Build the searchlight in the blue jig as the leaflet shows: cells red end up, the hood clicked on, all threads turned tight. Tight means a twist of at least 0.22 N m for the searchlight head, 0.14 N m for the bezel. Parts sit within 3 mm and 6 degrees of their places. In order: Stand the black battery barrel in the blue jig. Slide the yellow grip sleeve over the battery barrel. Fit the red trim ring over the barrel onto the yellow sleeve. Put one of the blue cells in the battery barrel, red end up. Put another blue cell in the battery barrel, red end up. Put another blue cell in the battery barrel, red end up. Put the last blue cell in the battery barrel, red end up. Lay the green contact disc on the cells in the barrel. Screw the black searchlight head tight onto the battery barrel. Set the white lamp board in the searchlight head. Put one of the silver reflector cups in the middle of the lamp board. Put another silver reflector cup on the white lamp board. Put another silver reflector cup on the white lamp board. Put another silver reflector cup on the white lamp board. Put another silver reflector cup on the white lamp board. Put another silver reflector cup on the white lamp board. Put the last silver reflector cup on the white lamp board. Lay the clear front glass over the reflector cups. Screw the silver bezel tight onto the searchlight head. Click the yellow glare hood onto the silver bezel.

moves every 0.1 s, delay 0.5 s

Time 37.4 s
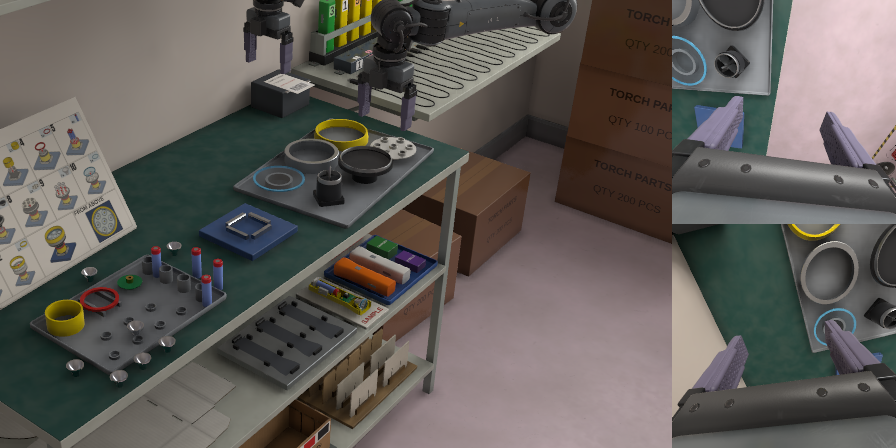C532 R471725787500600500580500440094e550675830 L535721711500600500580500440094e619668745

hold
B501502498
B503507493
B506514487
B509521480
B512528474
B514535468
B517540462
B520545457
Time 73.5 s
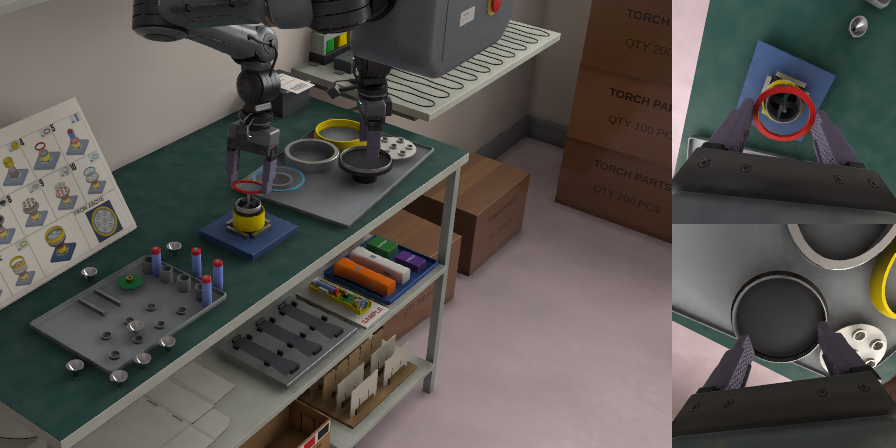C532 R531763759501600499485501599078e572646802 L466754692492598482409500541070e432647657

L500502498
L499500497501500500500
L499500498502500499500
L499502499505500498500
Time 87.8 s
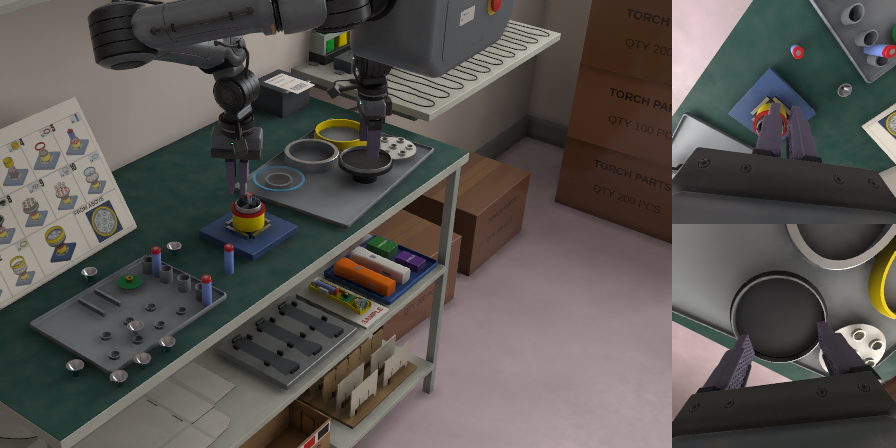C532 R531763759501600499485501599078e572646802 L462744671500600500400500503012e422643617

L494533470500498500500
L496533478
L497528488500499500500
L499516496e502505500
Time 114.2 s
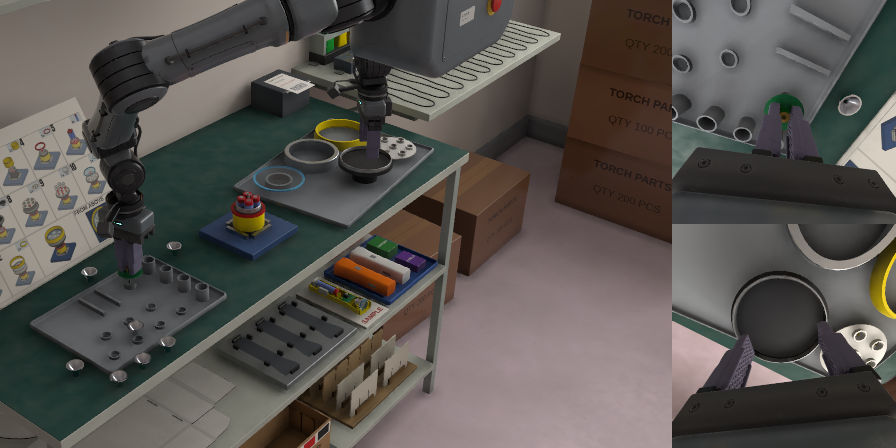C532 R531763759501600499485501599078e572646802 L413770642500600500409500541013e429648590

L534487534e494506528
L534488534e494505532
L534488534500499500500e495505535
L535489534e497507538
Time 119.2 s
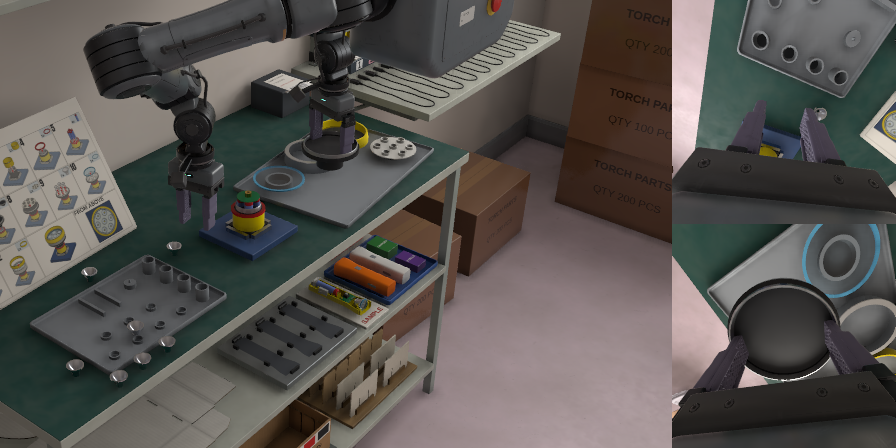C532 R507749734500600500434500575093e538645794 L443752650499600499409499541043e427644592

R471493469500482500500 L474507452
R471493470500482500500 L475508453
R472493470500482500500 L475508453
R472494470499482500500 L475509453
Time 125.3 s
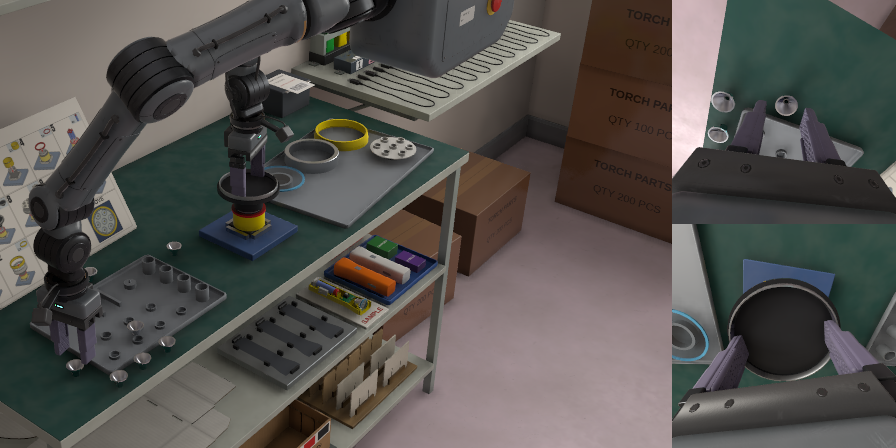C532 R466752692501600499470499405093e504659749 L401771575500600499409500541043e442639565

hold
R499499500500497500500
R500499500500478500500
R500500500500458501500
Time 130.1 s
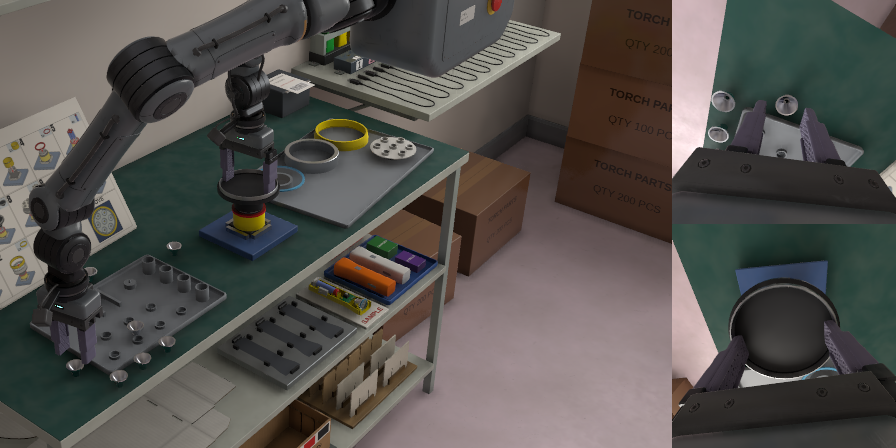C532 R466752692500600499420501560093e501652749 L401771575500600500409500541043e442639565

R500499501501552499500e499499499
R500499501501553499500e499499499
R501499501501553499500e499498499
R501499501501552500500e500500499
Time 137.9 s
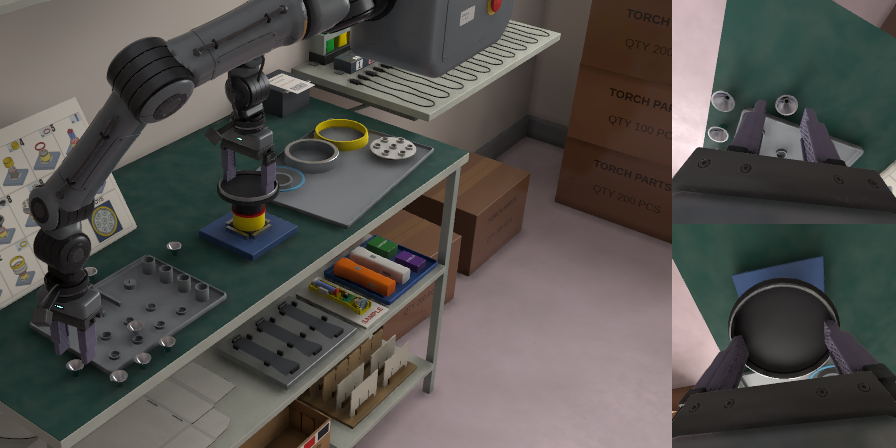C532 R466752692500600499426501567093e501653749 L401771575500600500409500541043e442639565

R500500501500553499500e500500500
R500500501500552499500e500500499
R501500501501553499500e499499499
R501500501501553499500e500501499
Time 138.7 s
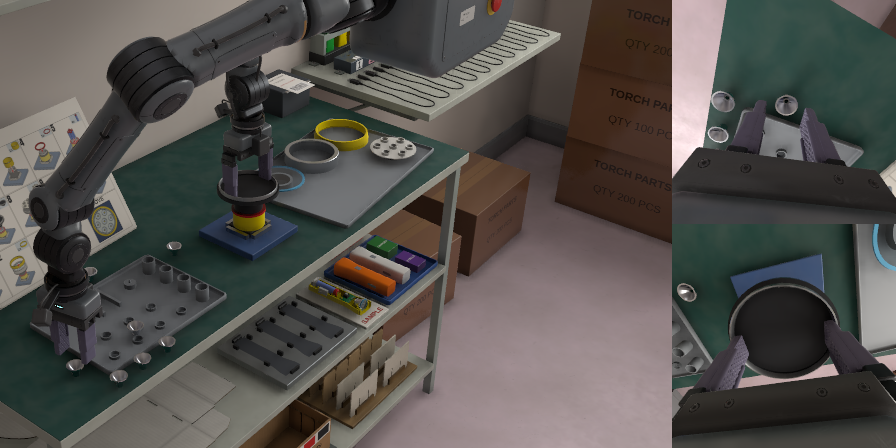C532 R466752692500600499576501565093e503656749 L401771575500600500409500541043e442639565

R501500500500553499500e500501499
R501500500500553499500e500499500
R501500500500552499500e500500500
R501500500500552499500e499500499
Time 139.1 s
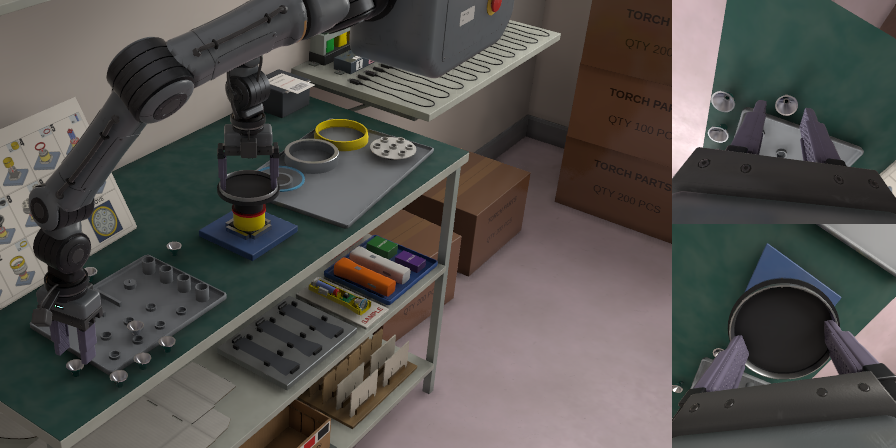C532 R466752692500600499600500500093e503657749 L401771575500600500409500541043e442639564

R501500500500553499500
R500500500500553499500
R500500500500549499500
R500500500500531500500e503506500
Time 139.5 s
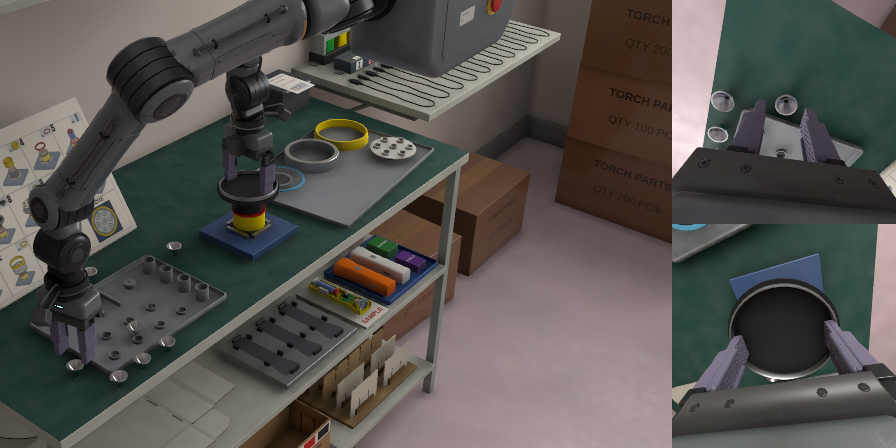C532 R466752692500600499562499421093e503657749 L401771575500600500409500541043e442639565

hold
R500499501500501500500
hold
R500499501500500500490
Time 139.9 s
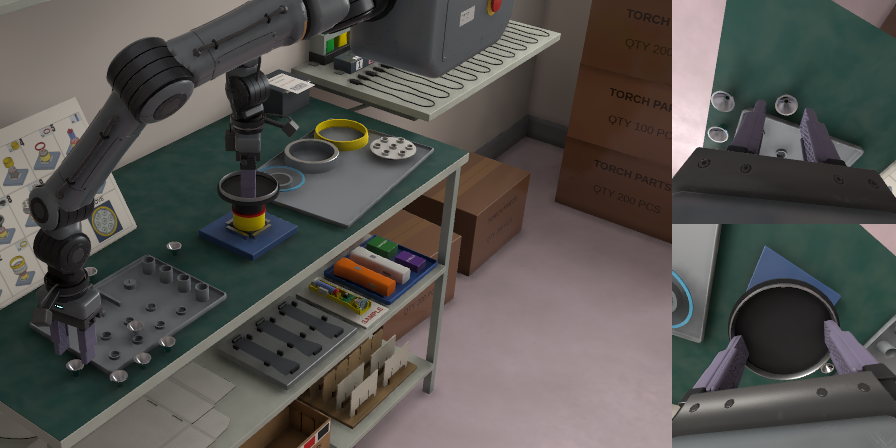C532 R466752692501600499496499400093e505660749 L401771575500600500409500541043e442639564

hold
hold
R500500500
R500500499500496500500
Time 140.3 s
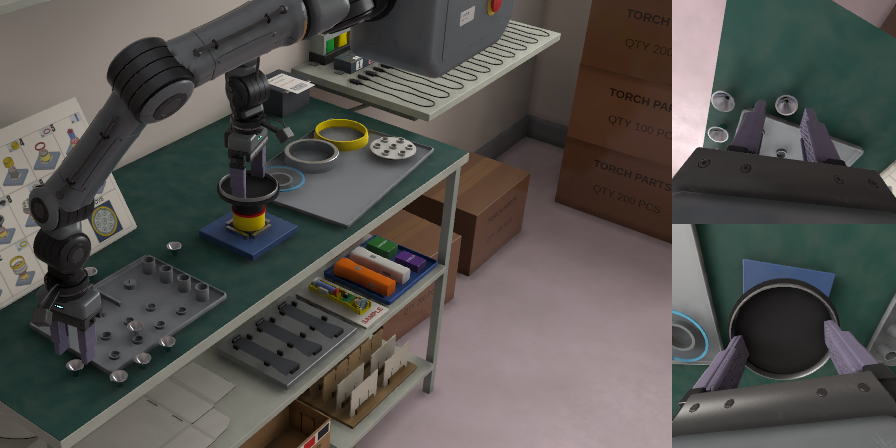C532 R466753692500600499469499405093e505661749 L401771575500600500409500541043e442639564

R501500500500478500500
R500500500500459500500e490479499
R500500500500450500500
R499499500500449500500e490478497
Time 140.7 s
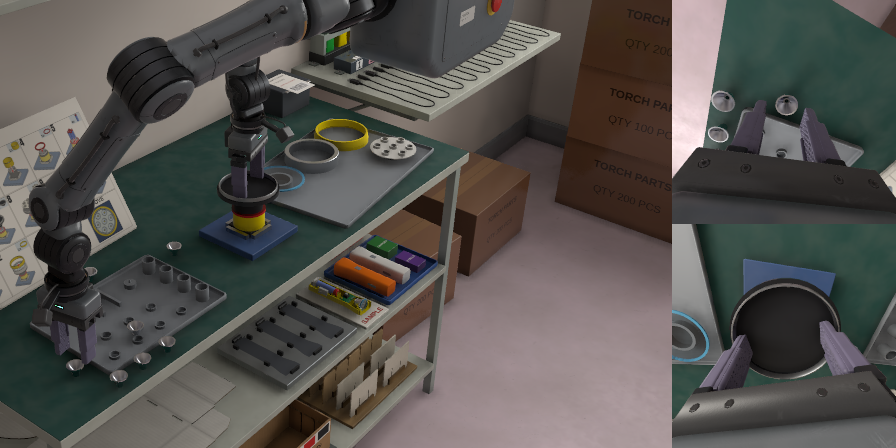C532 R466752692500600499469499405083e505661750 L401771575500600500409500541043e442639564

R501500499499449500500
R500500500499449500500
R500500500500449501500
R500500500500449501500
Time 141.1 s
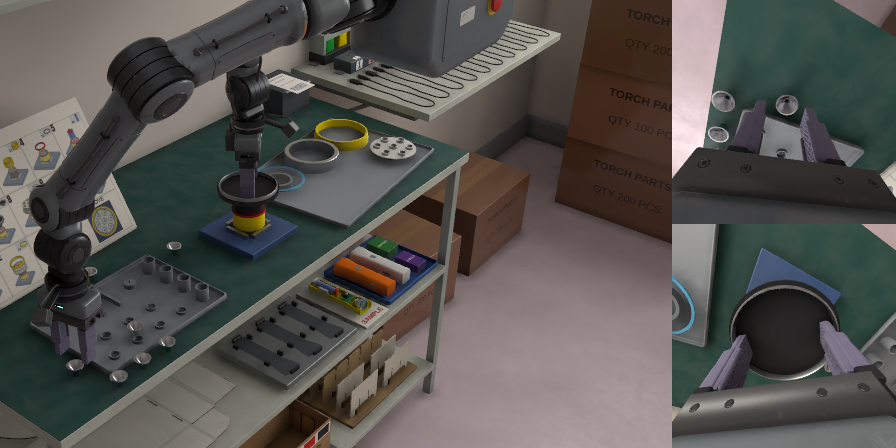C532 R466752692501600500521500402083e502655749 L401771575500600500409500541043e442639565

R500500500500449500500
R500500500500448500500e498495498
R500500500499449500500e501501502
R501500501499449500500e500500501
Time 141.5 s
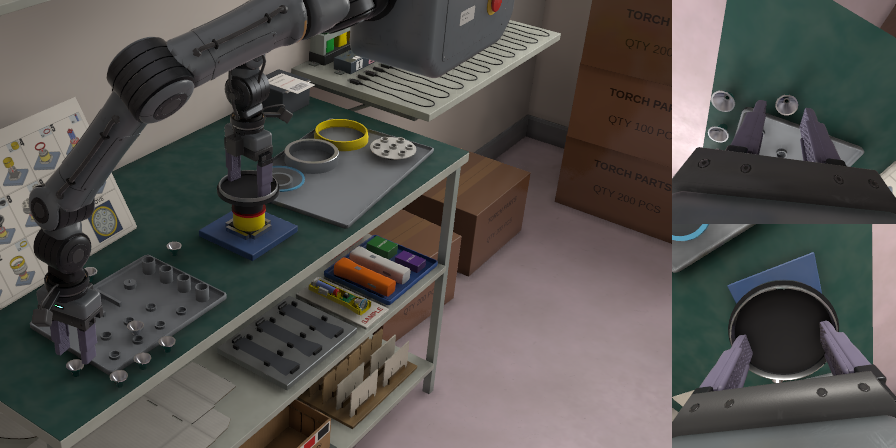C532 R466752692501600499578499437083e500649748 L401771575500600500409500541043e442639565

R499499500500449501500e500500500
R500500499500449501500e500501499
R500500500500449500500e501501501
R500500501500452500511e500499500
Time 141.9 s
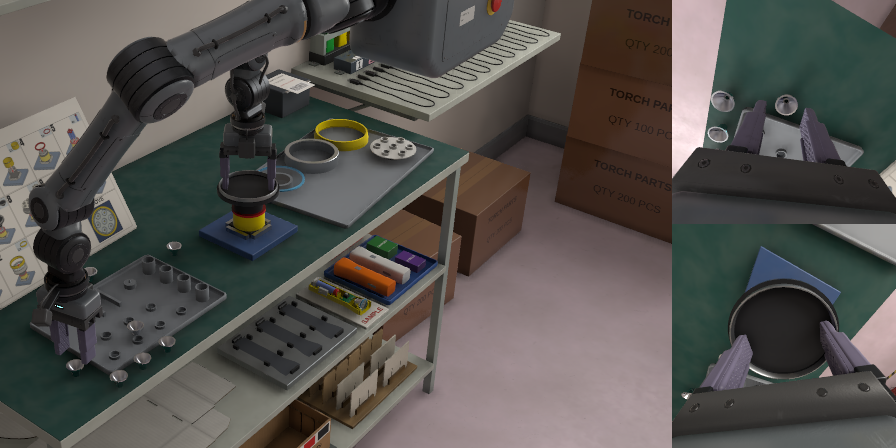C532 R466752692501600499599499510083e498644746 L401771575500600500409500541043e442639565

R500500500500470500500
hold
R500500500500498500500
hold
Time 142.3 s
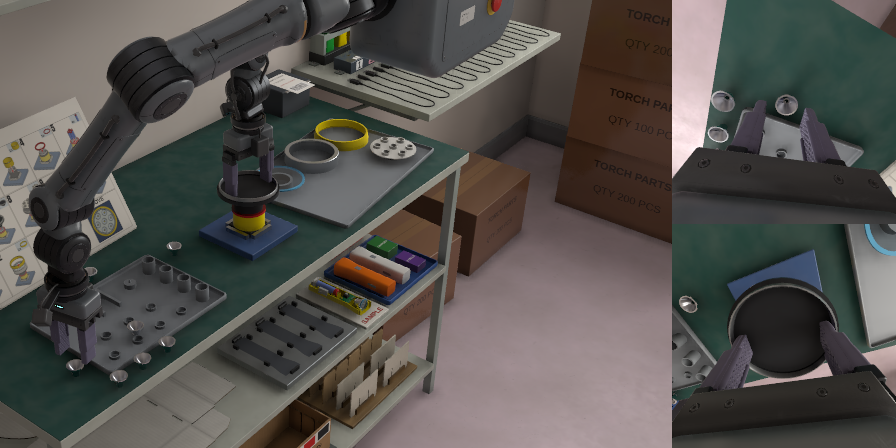C532 R466752692501600499556500583083e498645746 L401771575500600500409500541043e442639565

hold
hold
hold
R500500501500504500500
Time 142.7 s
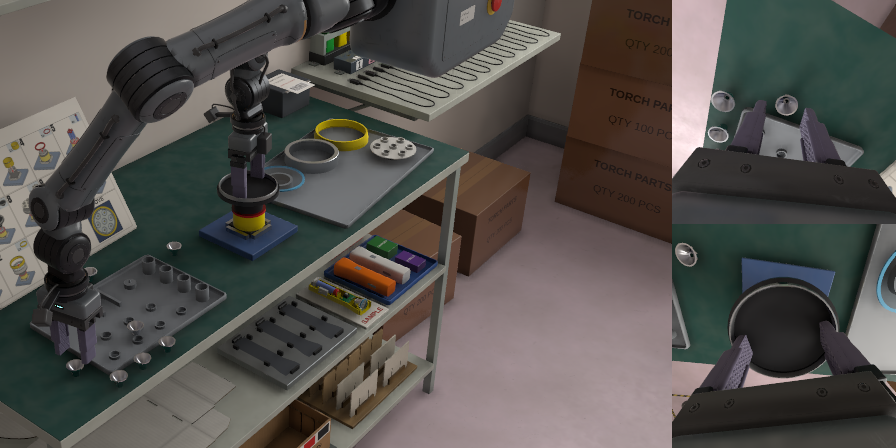C532 R466752692501600500532500595083e497644746 L401771575500600500409500541043e442639565

R500500500500521500500
R500500500500540500500
R500500500500548500500
R500501501500549500500
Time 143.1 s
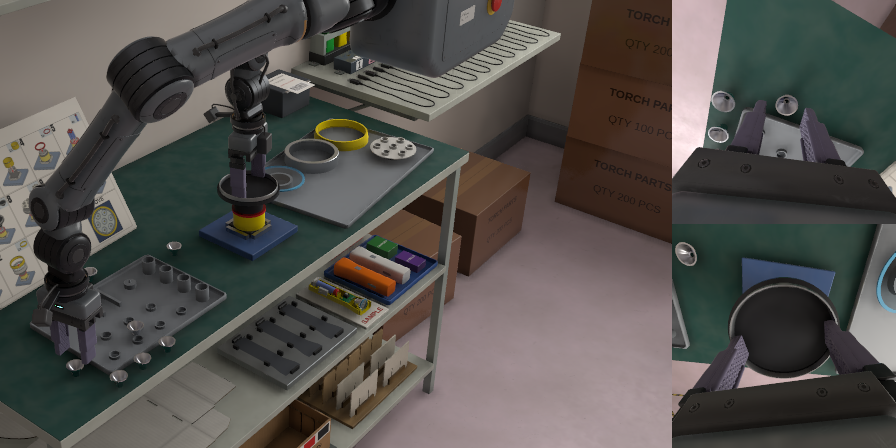C532 R466752692501600500531500595093e497644746 L401771575500600500409500541043e442639565

R500501501500550499500
R500501501500550499500
R501501501501549500500
R501501501501549500500e502505500
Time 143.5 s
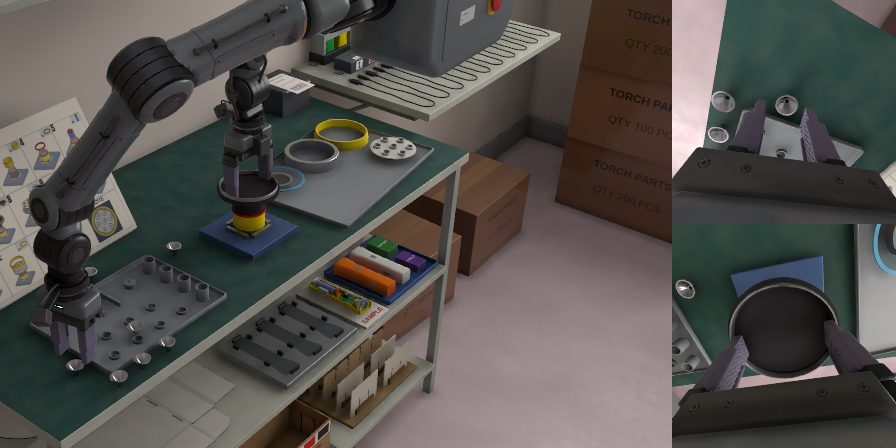C532 R466752692500600499567500575093e499647747 L401771575500600500409500541043e442639565

R501501501500549499500e499499499
R501501501500549499500e499498500
R501501501500549499500e500502499
R501501501501549499500e500501499
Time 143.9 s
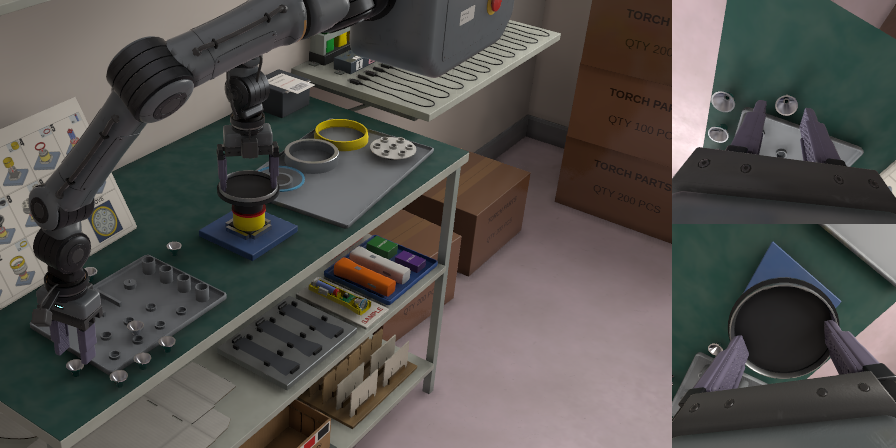C532 R466752692500600499600500509093e502655749 L401771575500600500409500541043e442638565

R501501500501550499500e499499499
R501501500500546499500e500500500
R501501501500528500500
R501501501500510500500
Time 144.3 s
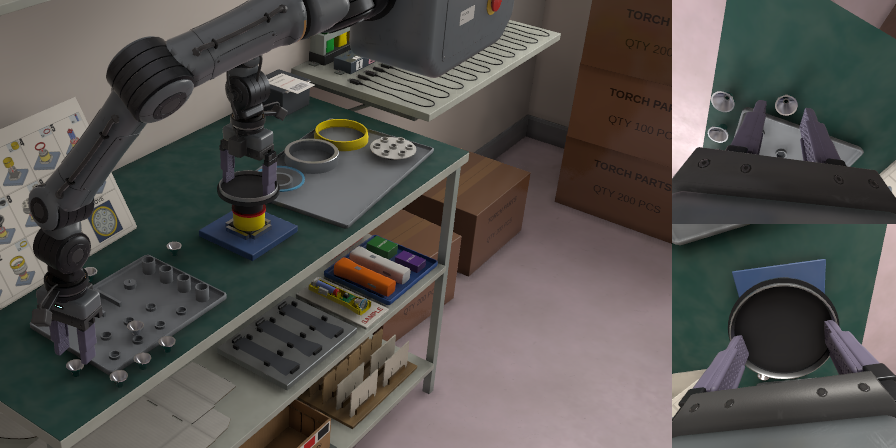C532 R466752692500600499579499438093e503657749 L401771575500600500409500541043e442639565

hold
hold
R500500500500502499490
hold
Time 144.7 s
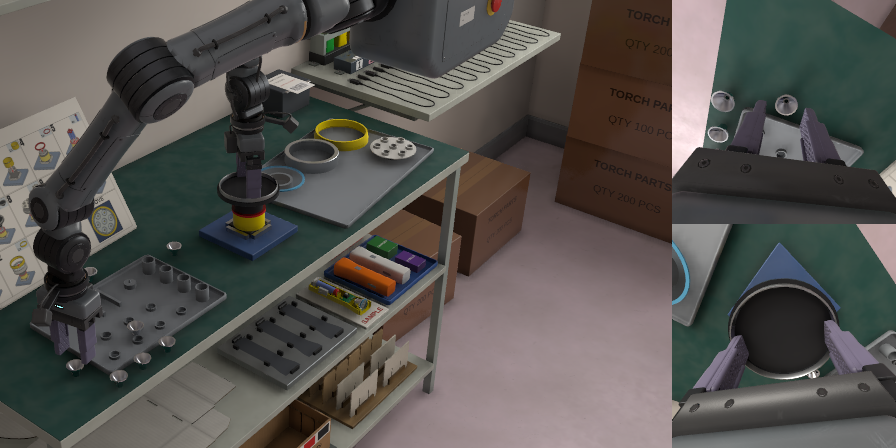C532 R466753692500600499522499402092e503657749 L401771575500600500409500541043e442639564

R501500500500501500500
hold
hold
hold
hold
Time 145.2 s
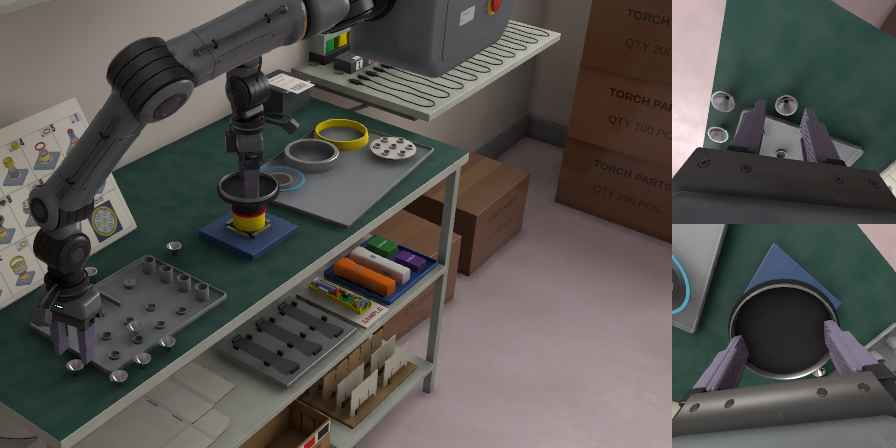C532 R466753692501600499519499402092e503657749 L401771575500600500409500541043e442639565

hold
R499489500e495487502
R501478503e492475506
R512481516500499500500e497471520
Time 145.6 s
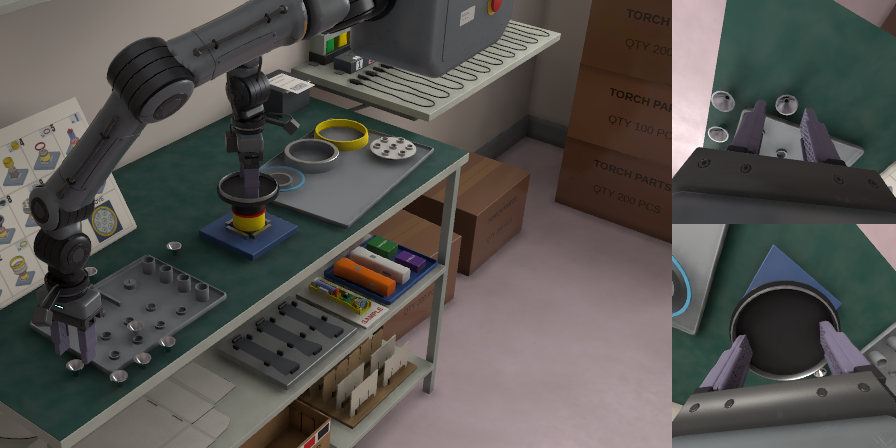C532 R466753692501600499518499402083e503657749 L401771575500600500409500541043e442639565

R525490531500498500460e508480534
R532497539500498499460e518490542
R533500541500497499460e524495543
R533503540500497500500e527496542
R533504541500498500500e530496540
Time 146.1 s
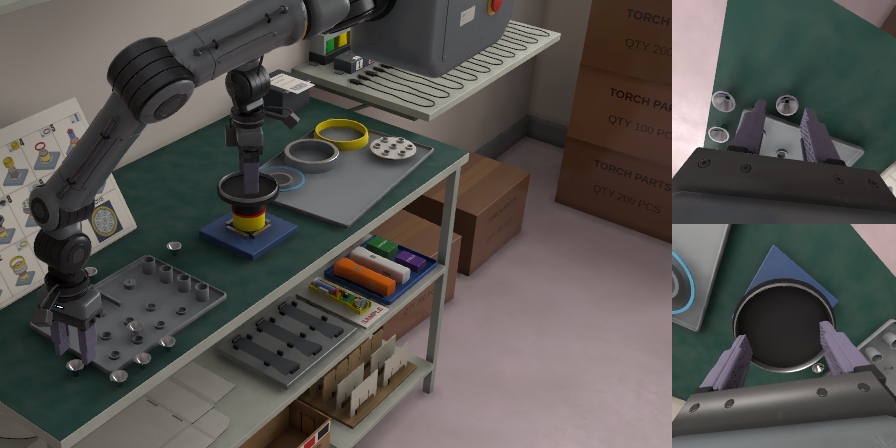C532 R467747693500600499518499402083e502649754 L401771575500600500409500541043e442639565

R533504541500497500463e532496537
R533504541500497500500e535495535
R533505541500497500500e537495532
R533506541e540494531
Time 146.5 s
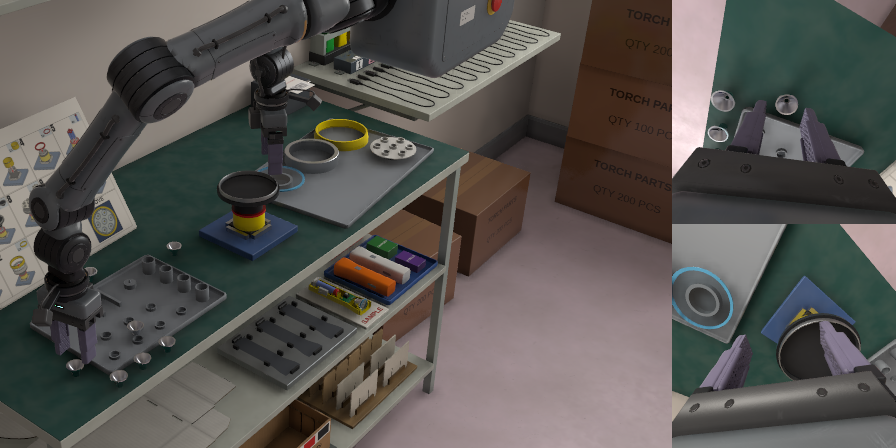C532 R481745710500600499522499402077e512646772 L401771575500600500409500541043e442639565

R533507540500498499500
R533507540500497500500
R533507541500497500500
R533507541500497500500e549491520
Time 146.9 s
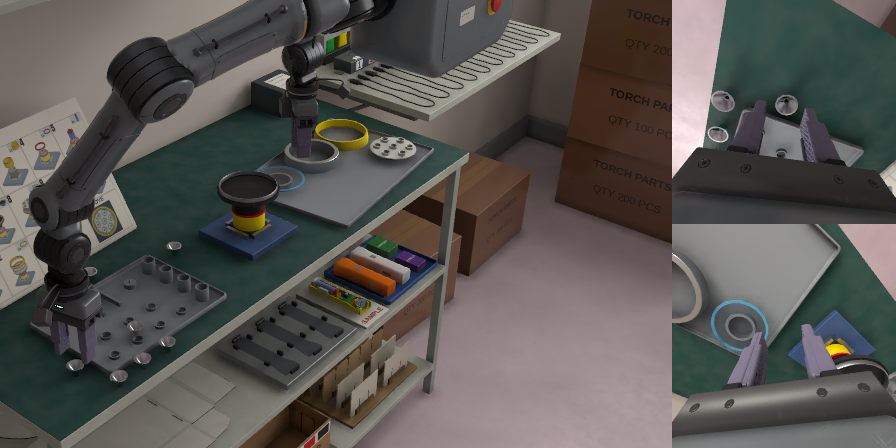C532 R494747725500600499525499403043e523644784 L401771575500600500409500541043e442639565

R533508540500497500500e550492516
R532509540500498500500e556500511
R533511540500498500500
R533512540500497500500e554500503
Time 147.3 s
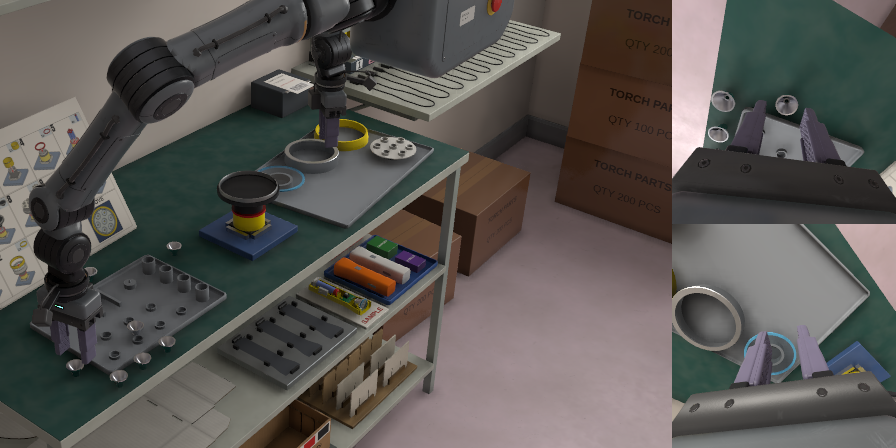C532 R511750745500600499530499405033e549641799 L401771575500600500409500541043e442639565

R532513539500497500500e549499500
R532514539500497500500e540498497
R531517539501497500500
R529521536501498500500
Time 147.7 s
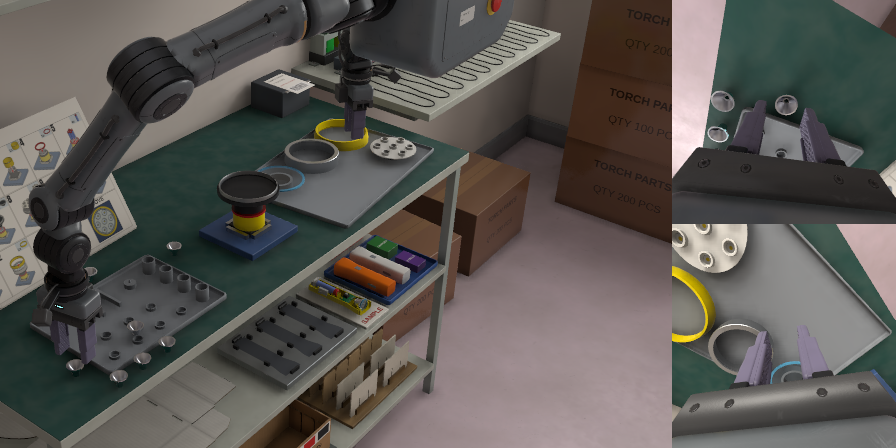C532 R524753760500600499533499406033e566640803 L401771575500600500409500541043e442639565

R522522526500498500500
R513521516e507509497
R505513507
hold
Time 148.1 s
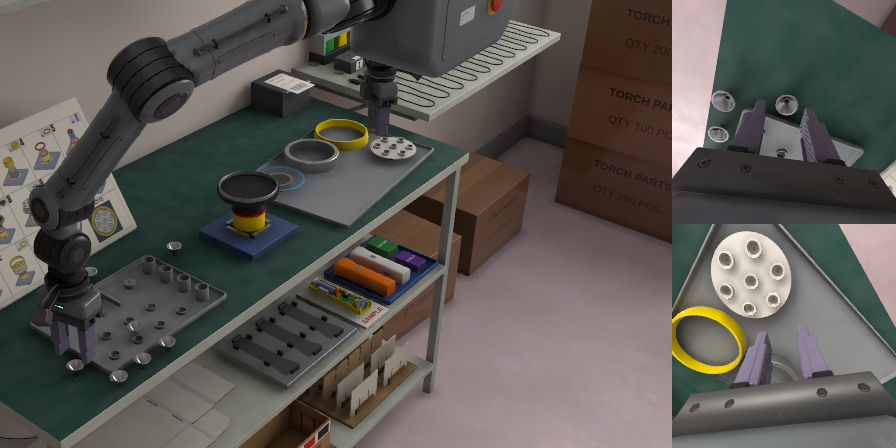C532 R538759777500600499537499407033e587639803 L401771575500600500409500541043e442638565

hold
hold
R499507499500499500496
R497514499501499501500
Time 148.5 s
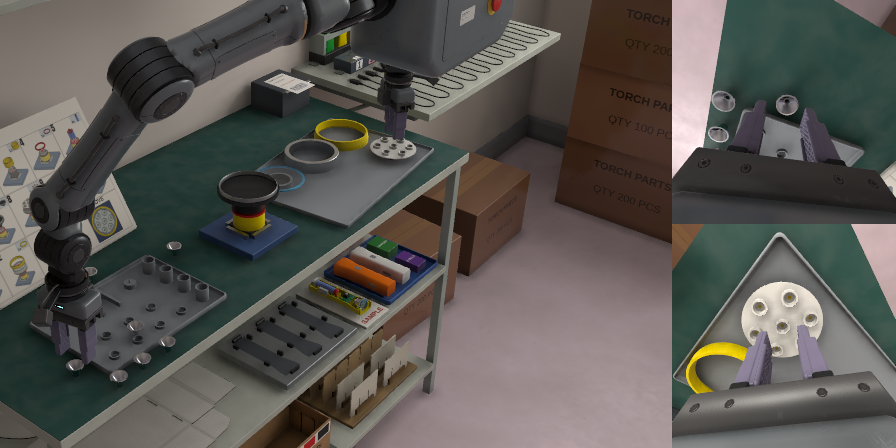C532 R548768789501600499540499408033e594641801 L401771575500600500409500541043e442639565

R498515499
R499513499
R500507500
hold
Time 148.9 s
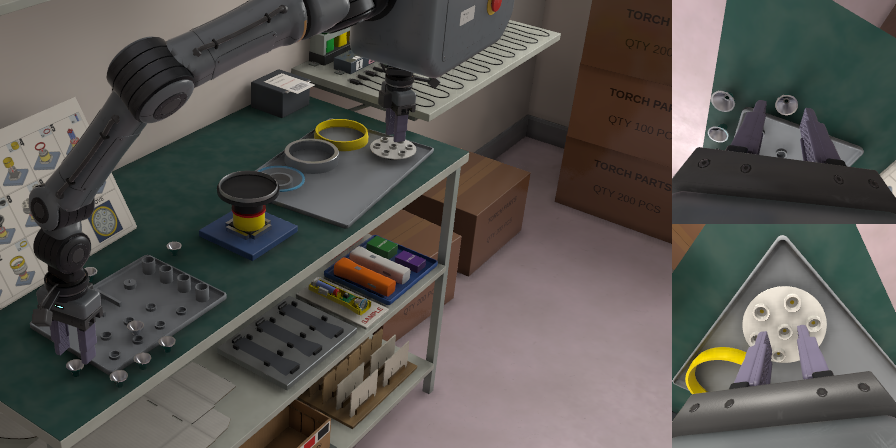C532 R549770790501600499540499408033e595641801 L401771575500600500409500541043e442639565

R500500500
R500500500500500500488
hold
R500500500500500500495
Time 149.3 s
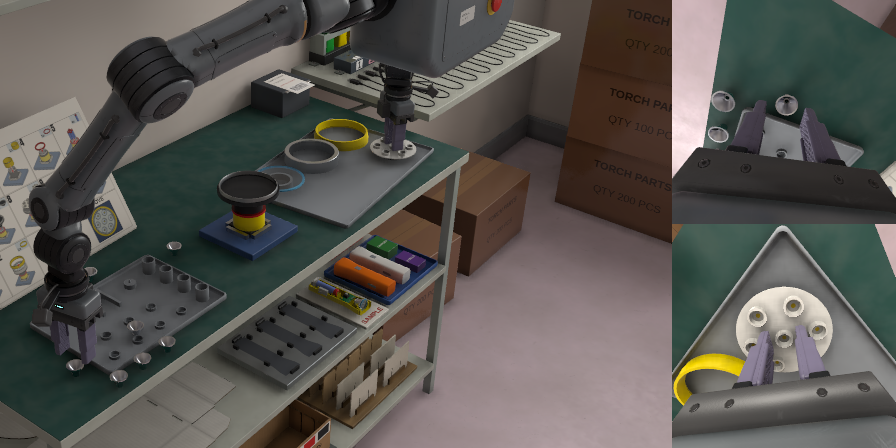C532 R548776789500600500541500409029e591645801 L401771575500600500409500541043e442639565

hold
hold
hold
R500489500
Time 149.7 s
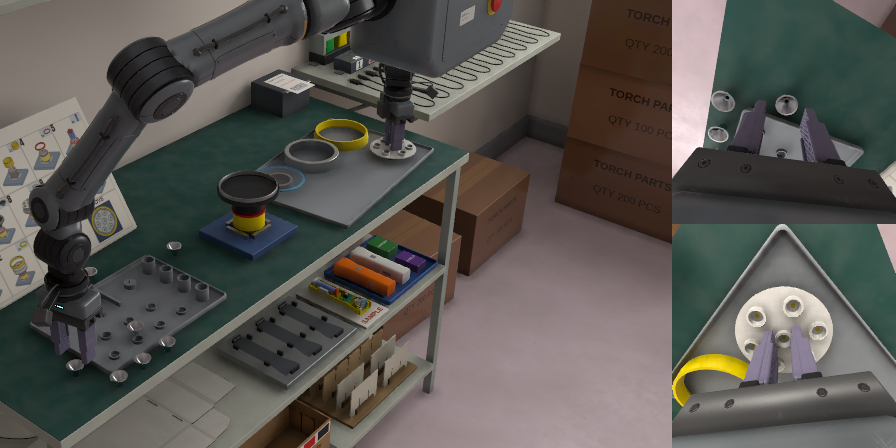C532 R548776789500600500541500409020e591645801 L401771575500600500409500541043e442639565

R498478498
R490473489500500499500
R480473476500501499500
R471477467500501499500
R469481462500501498500e466503504
R467484460e457506502
R466486460501501499500e456508500
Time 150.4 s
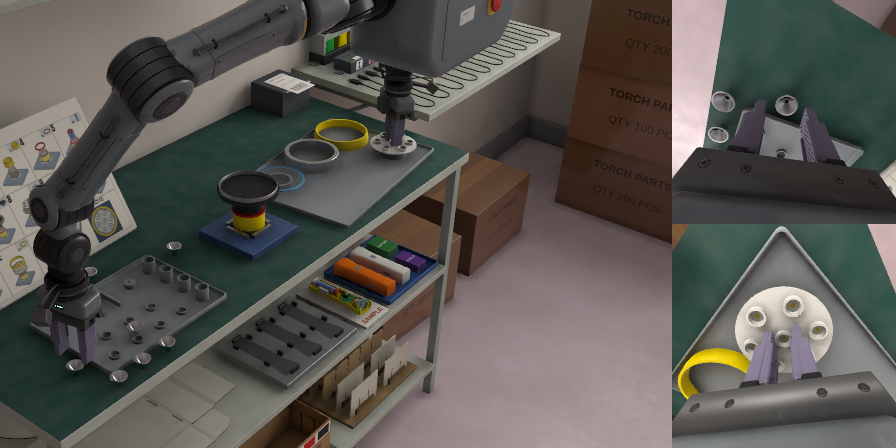C532 R548771789500600500541501409020e594643801 L401771575500600500409500541043e442639565

R467487460500502499500e452510495
R467489460500502498500
R466489460
R466489459500501499500
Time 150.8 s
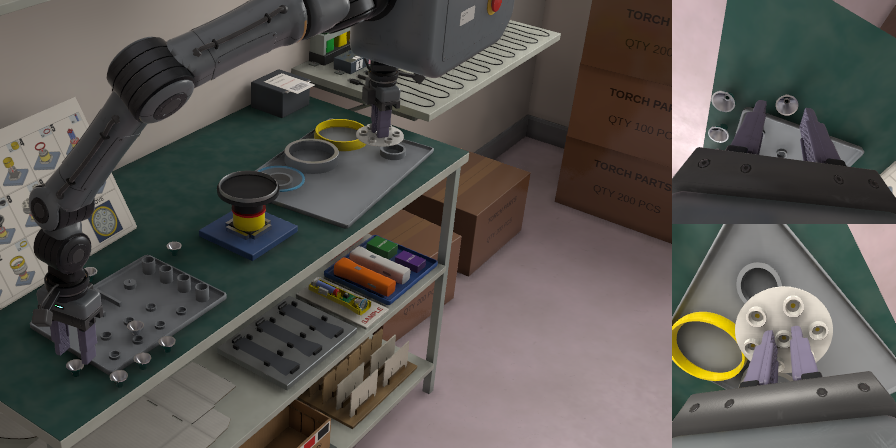C532 R537761776501600500539500408020e586642803 L401771575500600500409500541043e442639565

R467490459500501499500e447507480
R466491460500501499500e447505476
R465491460500501499500e449503473
R466491459500501499500e447495469
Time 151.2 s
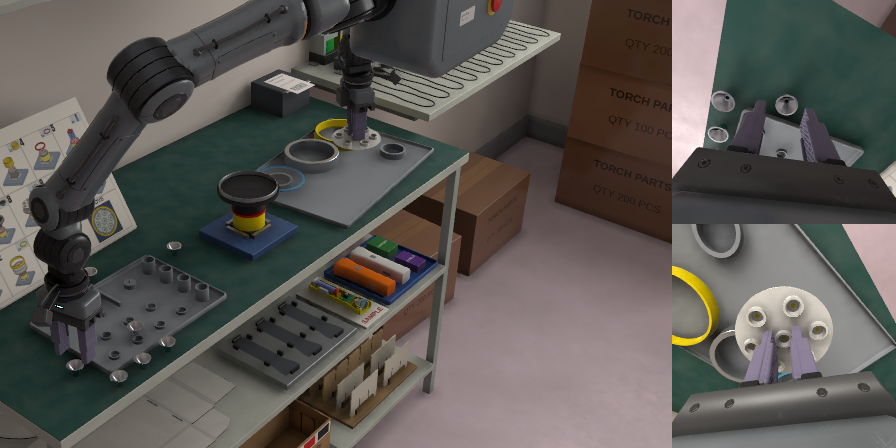C532 R521755759503600501537500407020e565646801 L401771575500600500409500541043e442639565

R467492459501502498500e446487465
R466492460e451486462
R466493460500501499500e456485460
R467493459500501499500e461487458
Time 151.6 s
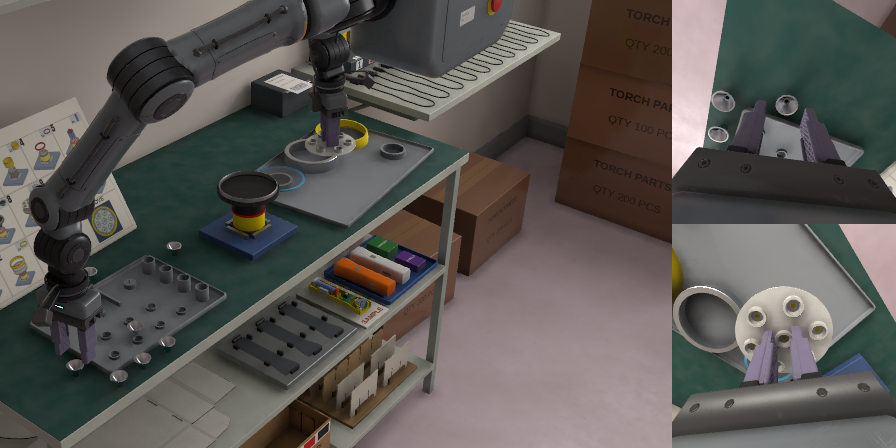C532 R506751741505600501536499407020e542650794 L401771575500600500409500541043e442639564

R466493459500501499500e468494457
R465494459500501499500e473499455
R466496460500501499500e477501454
R468498461500501500500
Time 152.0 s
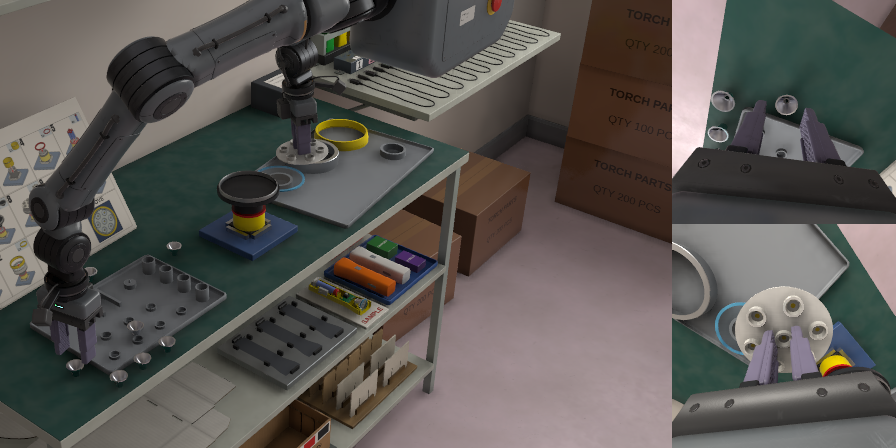C532 R491747724507600502534500406020e518646779 L401771575500600500409500541043e442638565

R473501467500501500500
R480503476501501500500
R490503488
R497501497500500500500
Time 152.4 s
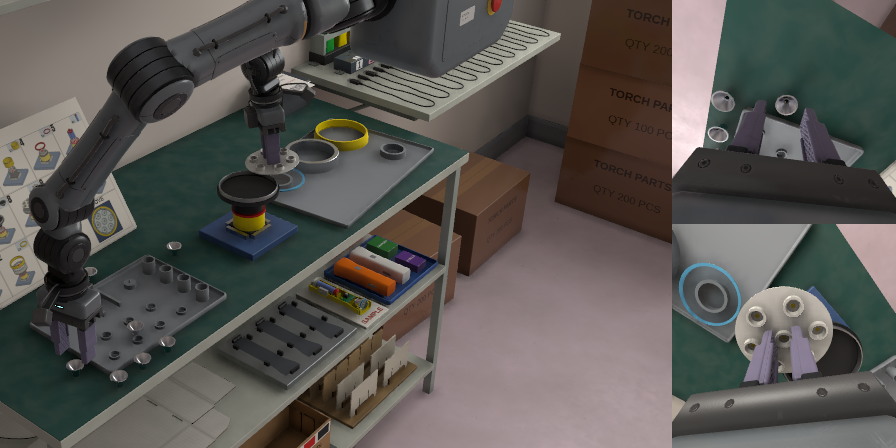C532 R475744706509600502532499405020e503643760 L401771575500600500409500541043e442639565

hold
hold
R506504502501500501500 L498508499500500500496
R512509504 L497516500
